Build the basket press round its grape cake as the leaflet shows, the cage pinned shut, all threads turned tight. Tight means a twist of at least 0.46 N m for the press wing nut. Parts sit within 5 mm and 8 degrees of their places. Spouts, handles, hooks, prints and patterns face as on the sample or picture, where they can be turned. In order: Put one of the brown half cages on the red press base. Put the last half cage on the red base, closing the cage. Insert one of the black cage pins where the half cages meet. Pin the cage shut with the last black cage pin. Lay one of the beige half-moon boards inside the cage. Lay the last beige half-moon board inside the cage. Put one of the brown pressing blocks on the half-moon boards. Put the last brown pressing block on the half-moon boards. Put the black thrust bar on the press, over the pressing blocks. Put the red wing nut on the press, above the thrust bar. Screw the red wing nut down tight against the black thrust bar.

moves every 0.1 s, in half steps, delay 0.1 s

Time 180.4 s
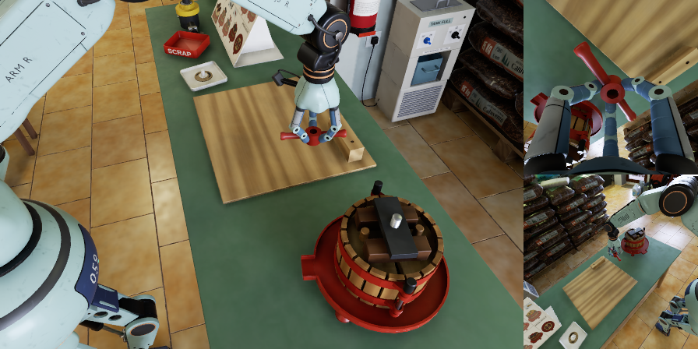C548 R526640405501600500587499550028t500479646i522513647m483510646e459533370

R543452394498458501500i469482481
R545460392498456501500
R546466391498456501500
R547468388499454498500
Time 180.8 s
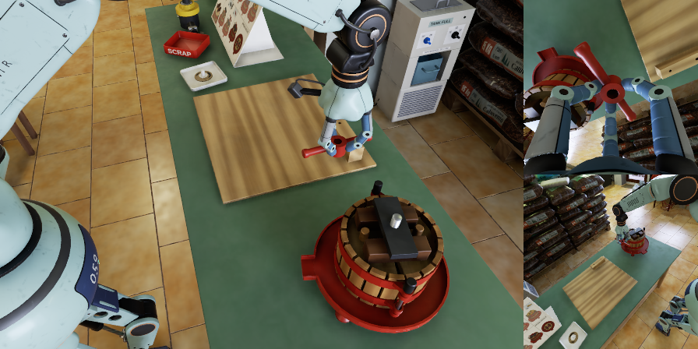C548 R535628382500600500567500574028t500479646i522513647m483510646e460528358

R547470388499454498500
R545472390499454498500
R544480395497456500500
R540486403497460500500
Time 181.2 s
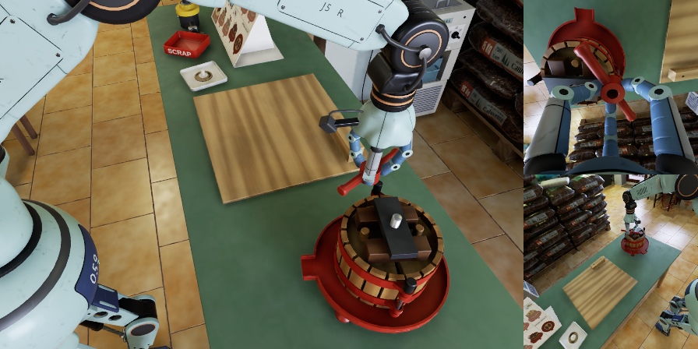C548 R546621355500600501534499594028t500479646i522513647m483510646e465531344

R529500431500472500500
R514510462500484500500
R507510485
hold
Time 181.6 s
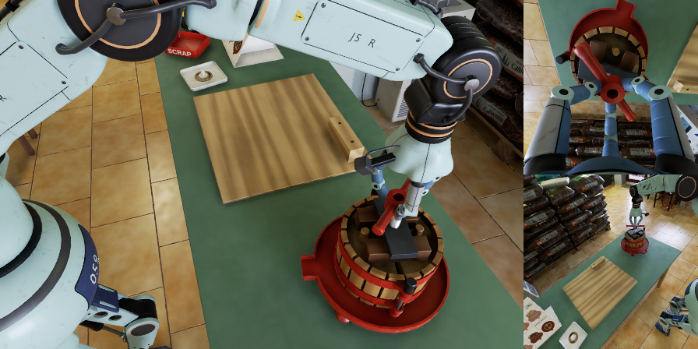C548 R551622342500600501517499599028t500479646i522513647m483510646e468535339

hold
hold
hold
R502500499
R504504499
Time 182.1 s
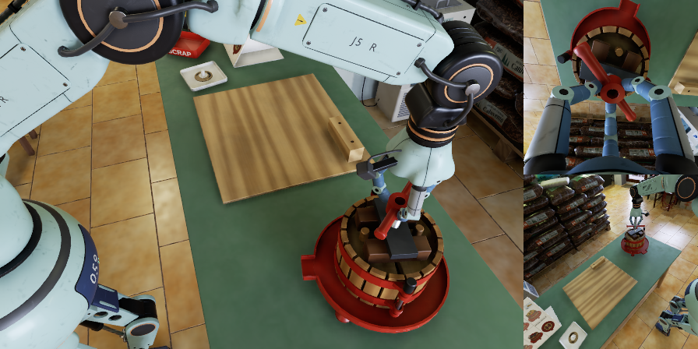C548 R552622342500600500517500599028t500479646i522513647m483510646e468535339

R504508499500500503500
R504508499t501523488i469481480m528486482
R504508499
R502510499501500502500
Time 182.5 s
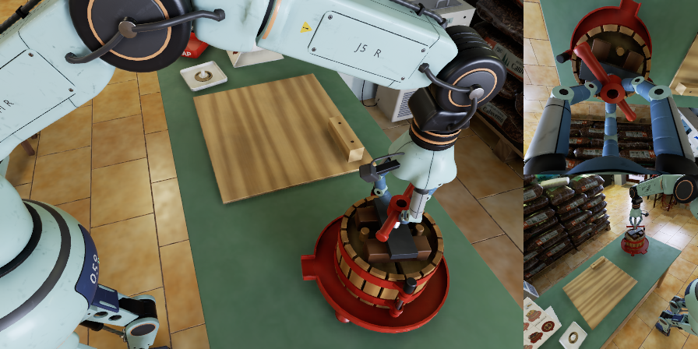C548 R553624341499600500517500599028t500479646i522513647m483510646e470538339

R500510500
R500510500
R500510500
R500510500
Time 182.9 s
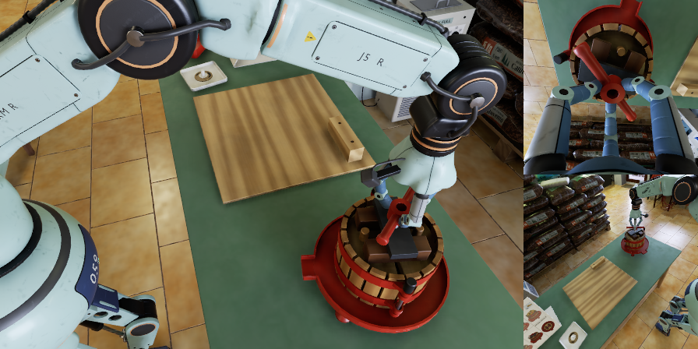C548 R553627341498600500517500599028t500479646i522513647m483510646e471539339

R500498500t501523488i469482481m527486483
Rt501523488
Rt501523488
Rt501523488i468482480
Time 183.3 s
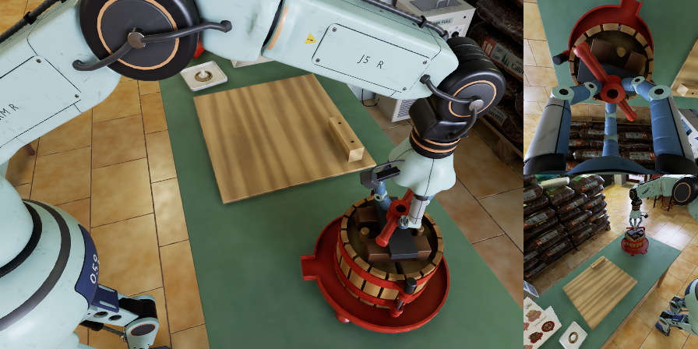C548 R553627341498600501517500599028t500479646i523513647m483510646e471539339

Rt501523488
Rt501523488
Rt501523488
R500500500500512500500t501523488
R500500500500528500500t501523488
R500500500500538500500t502523488m526486483
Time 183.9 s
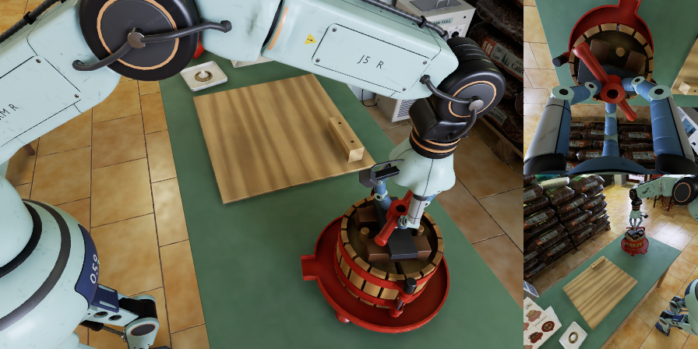C548 R553627341498600501523500597028t500479646i522513647m483510646e471539339

R499500498500540500500t502523488
R499500498500538500500t502523488
R499500498500538500500t502523488
R499500498500538500500t502523488
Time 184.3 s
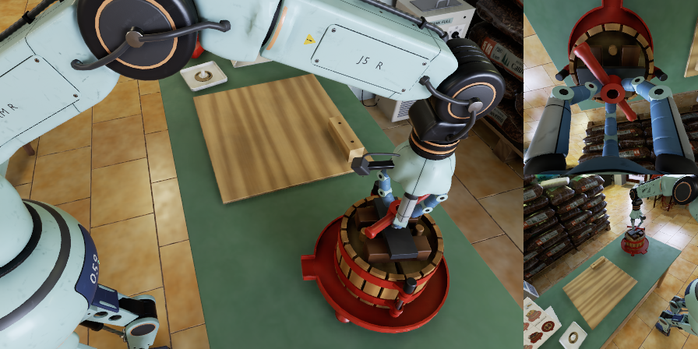C548 R553627341498600501550500587028t500479646i522513647m483510646e471539339

R499500498500538500500t502523488m526486484
R499500498500526500500t502523488
Rt502523488
R502500499t502522488
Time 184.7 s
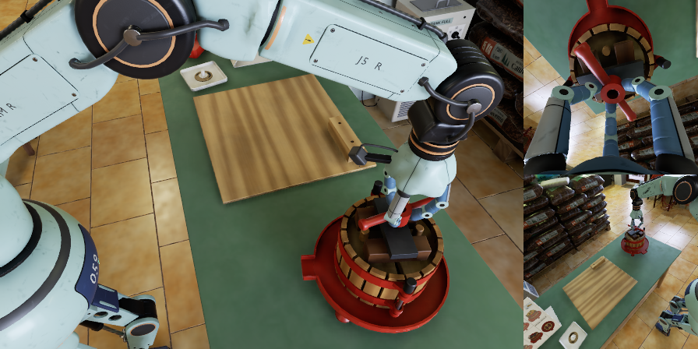C548 R553627341498600502568500573028t500479646i522513647m483510647e470539338

Rt502522488
Rt501519490i472484484m522488487
Rt501508497i487493495m510495496
Rt500499500i501500500m499500500
Rt500497500i502501500m498501500
R500502500t500496500i503502500m496502500
Rt500486499i511507499m485508499
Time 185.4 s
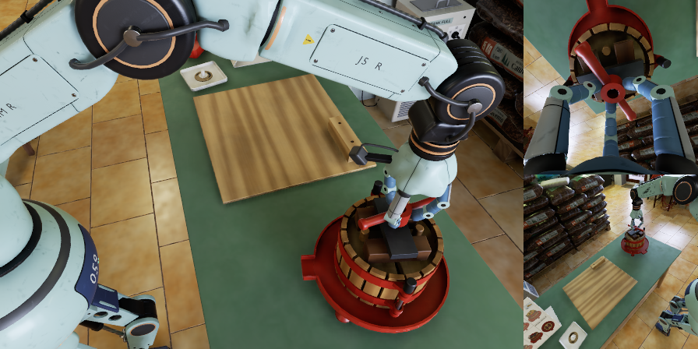C548 R553627341499600502568500573033t500477647i525514647m481511647e470539338

Rt500475500i523514499m476514500
Rt500477500i518510499
Ri510505500
Rt500495500
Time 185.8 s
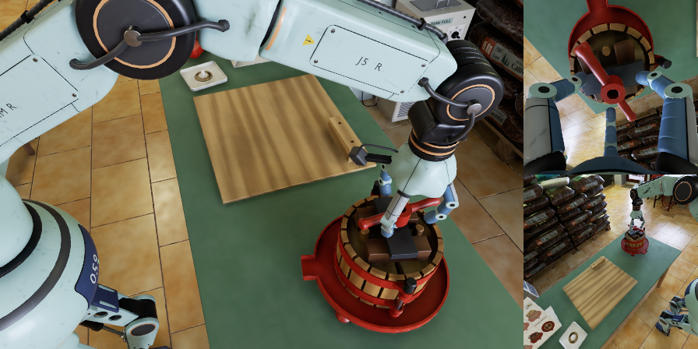C548 R553627341499600501568500573080t500453647i543525646m460523647e470539338

hold
Ri499500500
R500500500499502498500
R500496503489502496500
R498492507475500493500
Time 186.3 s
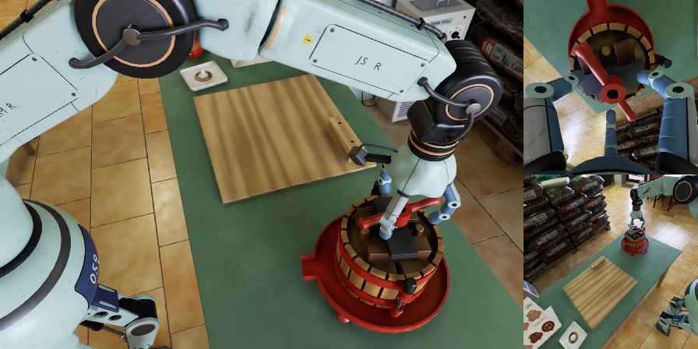C548 R553627341499600500568500573084t500450647i544525647m457525647e470539339

R496488511467498489500
R494488512463500487500
R495486514463500487500
R499488516467500489500
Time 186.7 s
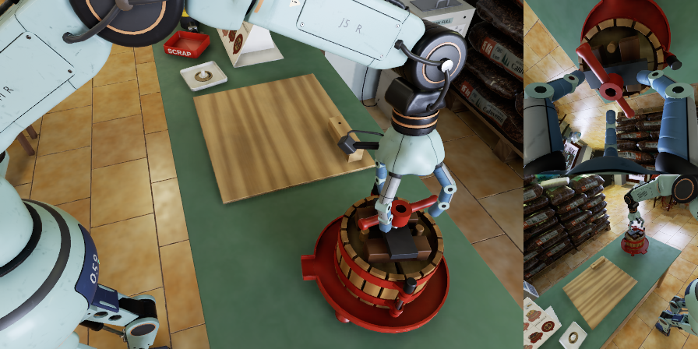C548 R552625342507597476569513572084t500450647i543525647m457525647e467534345

R511490514477500492500
R520494510485500493500
R533498501493500498500
R546500488497500500500
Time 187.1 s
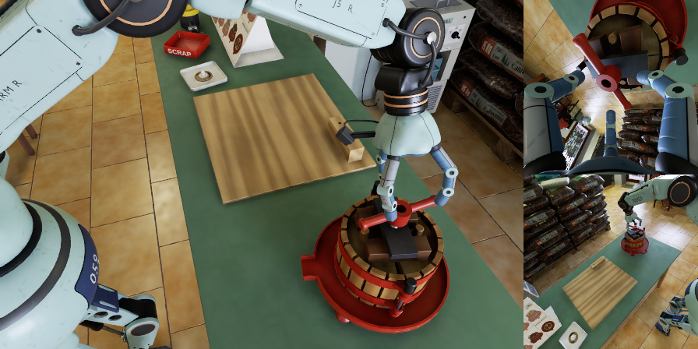C548 R556623344512591461569520569084t500450647i543525647m457525647e468537352

R552502466498496501500
R552504446500492500500
R539502432499490498500
R517500423499488498500
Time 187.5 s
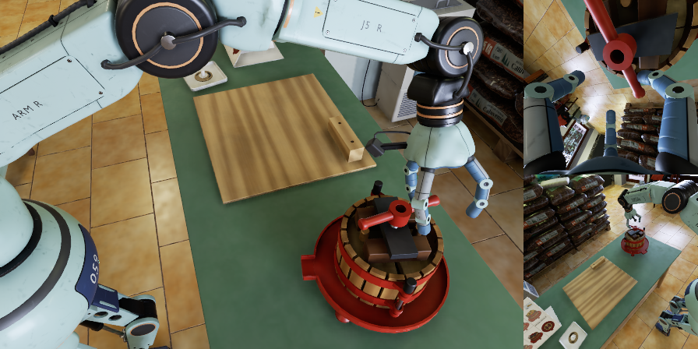C548 R566623336513591461567521572085t500450647i545526647m457525647e473546349

R488498427500488500500i498499500
R462498438500490500500
R442500461499490498500i498498500
R431500484500488500500i498497500
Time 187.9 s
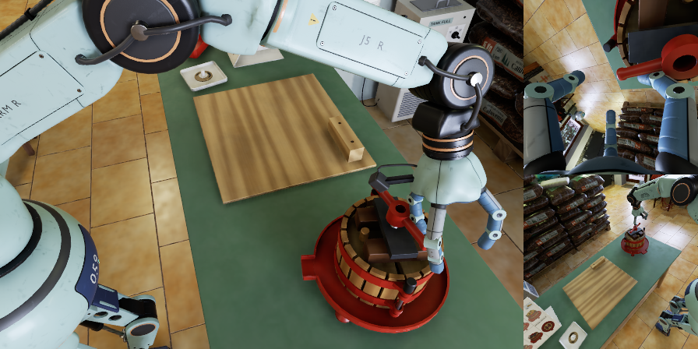C548 R562623322517591462561520577084t500450647i543527647m457525647e470539342

R429502512500488500500
R437502536500490500500i501498500
R456500558500490500500i501500500
R478502571500490503500i503501500
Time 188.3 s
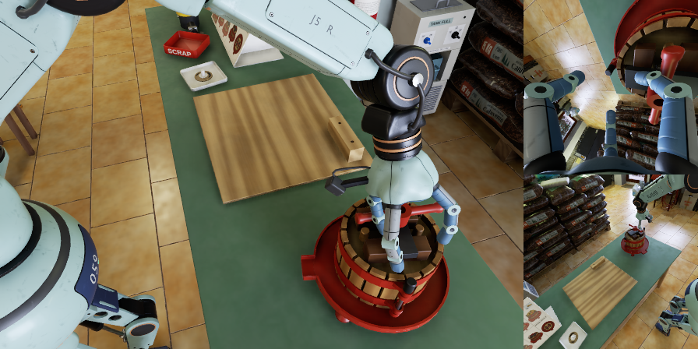C548 R548623326521591464554520582082t500450647i541524647m457525647e460524342

R506502575500488503500
R532502571500488500500i503502500
R553502555500490500500
R568502535500490500500
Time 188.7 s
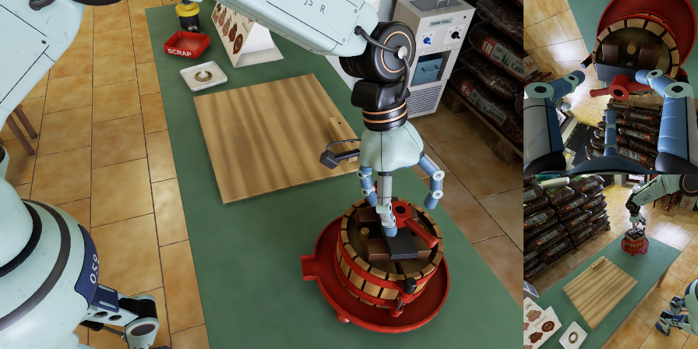C548 R551623341523591465547521586083t500450647i544524647m457525647e460525348

R575502507502490499500i501503500
R573502481502490499500i499502500
R562502457500488500500
R545500440499488498500
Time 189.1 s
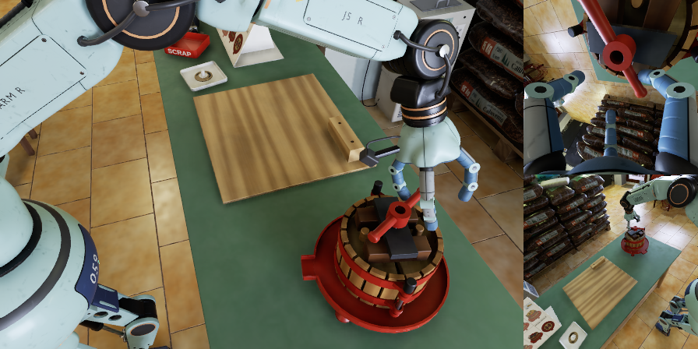C548 R567624341525591468540521589085t500450647i545526647m457525647e468537349

R516500431500490497500i497500500
R489500431502490499500i497499500
R463500440500488500500
R445500456499488498500i498497500
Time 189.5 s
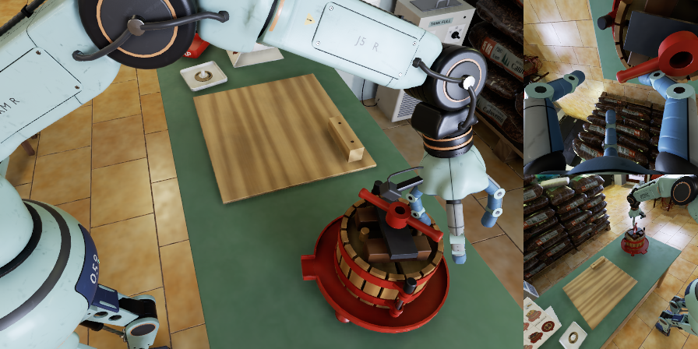C548 R568624327528591470533520592084t500450647i543528647m457525647e470538342

R431502481500490500500
R428502506500490500500i502497500
R436500535498488501500
R452500556498488501500i502499500
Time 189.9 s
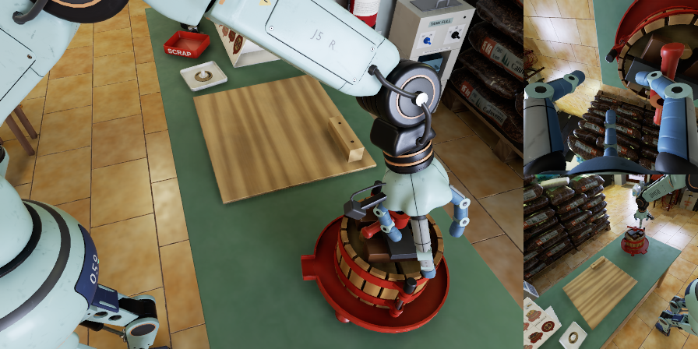C548 R554624325531591473525520595083t500450647i541524647m457525647e461525339

R474502569500490500500i502500500
R499502576501490502500i502501500
R527504570500490503500i502502500
R551502562500490500500i502502500
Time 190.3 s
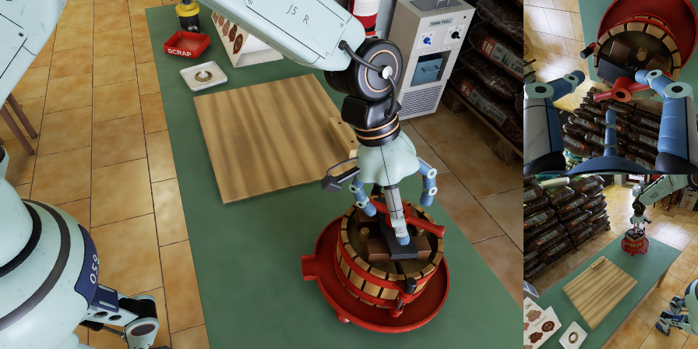C548 R551624340533591475517520596083t500450647i543523647m457525647e456520345

R567502540500488500500
R573500515500488500500i500503500
R574502485502490499500
R566502461502490499500
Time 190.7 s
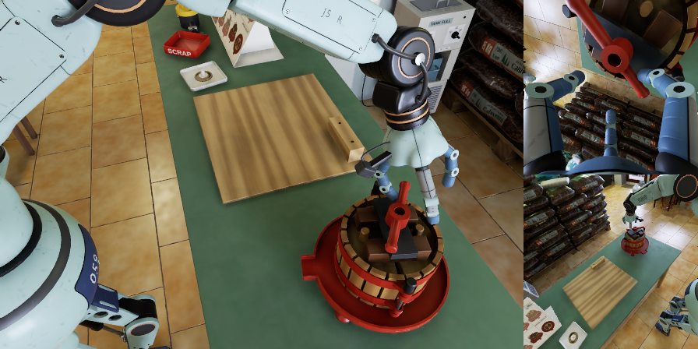C548 R567625345534591478508521598085t500450647i546526647m457525647e466533348

R544500442500488497500
R522500432500488497500i498499500
R493500430499490498500
R468502437500490500500i498498500
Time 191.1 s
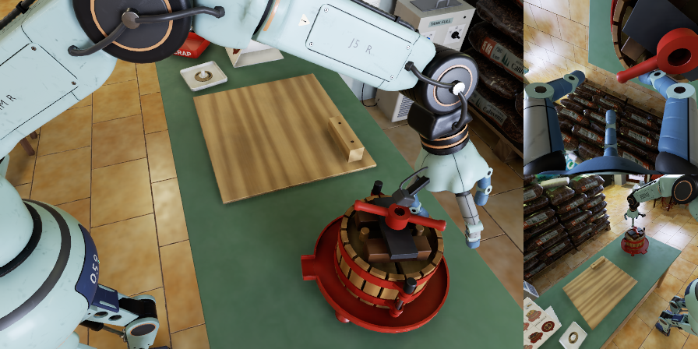C548 R573625334536591481501520598085t500450647i544527647m457525647e469537342

R445502456500488500500i501497500
R431502477500488500500
R428500503500490500500i501498500
R433500530498490501500
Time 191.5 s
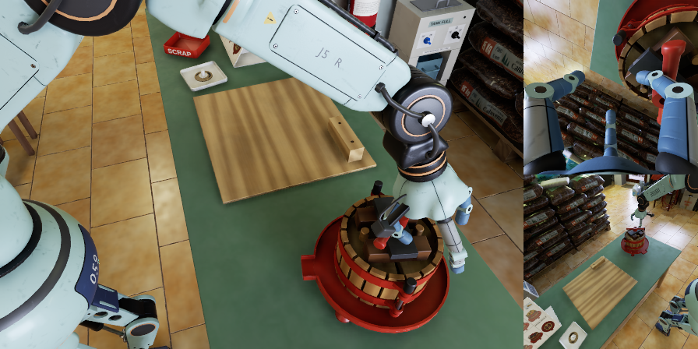C548 R561625326538591484493520598083t500450647i542525647m457525647e462527337

R448502554498488501500
R467502567500490500500i502501500
R482502550500494500500
R495500521i502502500
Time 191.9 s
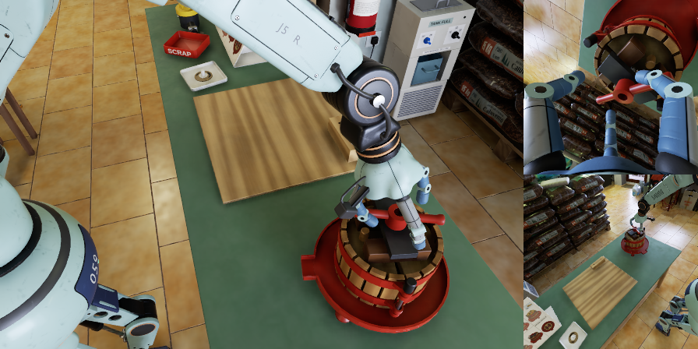C548 R551625338539591487486521597083t500450647i543524646m457525647e455519341

Ri500501500
R502502499501500502500
hold
R500500500
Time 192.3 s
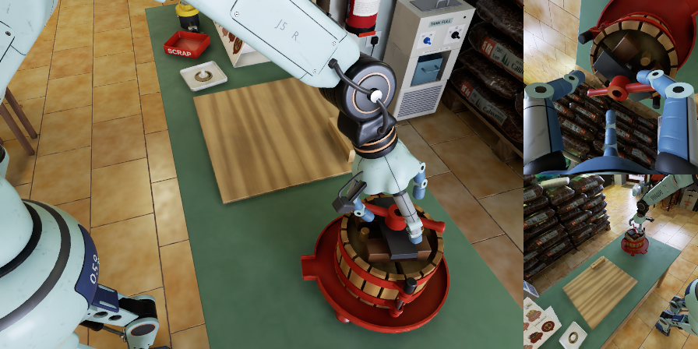C548 R551626339539591487485520597084t500450647i544525646m457525647e455519342

R501498502
R511500524500496500500
R525502554500492500500
R545500561500490500500
